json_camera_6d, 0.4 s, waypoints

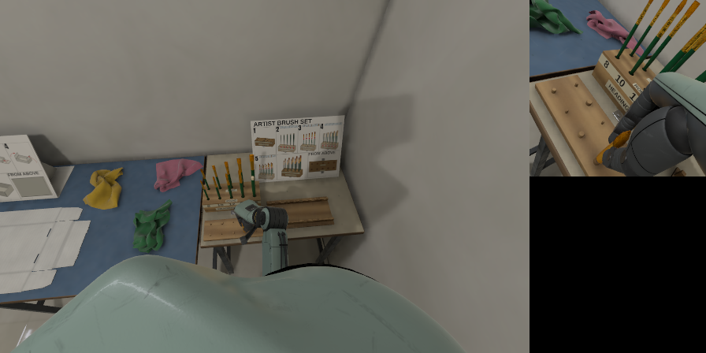R -83 195 893, -10 63 77, -57 -67 47, 0, tips 20 42 149, 21 68 151, 8 53 80, -14 50 70. Base. Head 40 54. Camera 1677, 0 -58 -81
{"arm": {"position": [-0.083, 0.195, 0.893], "rotation": [-0.815, 0.394, -0.426, -0.571, -0.674, 0.469], "gripper": 0.000, "thumb": [0.020, 0.042, 0.149], "index": [0.021, 0.068, 0.151], "middle": [0.008, 0.053, 0.080], "ring": [-0.014, 0.050, 0.070]}, "base": [0.000, 0.000, 0.000], "head": [0.692, 0.951]}

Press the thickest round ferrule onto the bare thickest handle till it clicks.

{"arm": {"position": [-0.070, 0.103, 0.837], "rotation": [-0.980, 0.066, -0.187, -0.160, -0.821, 0.549], "gripper": 0.000, "thumb": [0.021, 0.050, 0.147], "index": [0.023, 0.060, 0.149], "middle": [0.008, 0.053, 0.080], "ring": [-0.014, 0.050, 0.070]}, "base": [0.000, 0.000, 0.000], "head": [0.690, 0.951]}
